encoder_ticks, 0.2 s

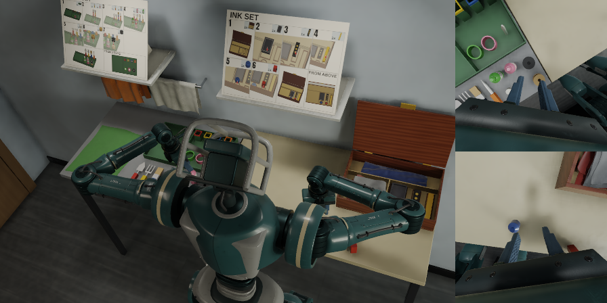R joints 68 51 -87 130 71 -88 56, 322 -169 86, 0 0 -100, 38 -92 0, 46. L joints 90 98 -91 132 96 -76 -12, 316 347 181, 14 -21 -97, -70 -71 5, 31. Torso joints 429. Base. Camera -568 -419 1512, 56 36 -75, 39 -91 -15
2827,2633,1063,3532,2855,1042,2690,46,3073,3166,1018,3545,3136,1180,1914,31,429,0,0,2048

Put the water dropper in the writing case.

2826,2567,1025,3527,2825,1047,2739,46,3075,3166,1020,3545,3138,1177,1914,31,428,0,0,2048
